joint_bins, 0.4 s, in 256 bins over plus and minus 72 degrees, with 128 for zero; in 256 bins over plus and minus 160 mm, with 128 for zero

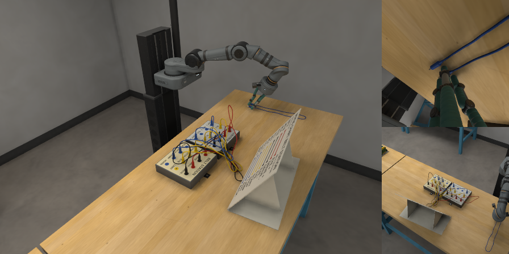R joints -7 -6 68 49 -141 -110 132, 566 119 20, -47 -5 -88, 88 10 -47, 24. Torso joints 764. Base. Camera 1163 -1201 832, -53 64 -56, 79 61 -5

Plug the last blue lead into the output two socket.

128 128 127 129 127 129 127 0 128 128 128 128
